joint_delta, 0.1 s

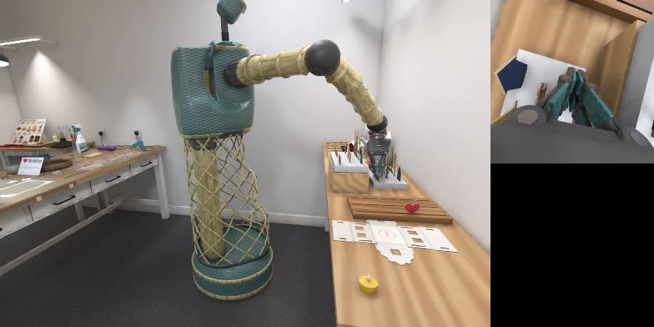R joints 104 78 43 102 71 78 151, 533 -682 60, -23 -36 -90, -85 53 0, 2. Torso joints 781. Base. Camera -343 -1543 434, 28 92 -27, 95 -31 -5

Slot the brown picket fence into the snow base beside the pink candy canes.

R501501500500500501500498 B500500500
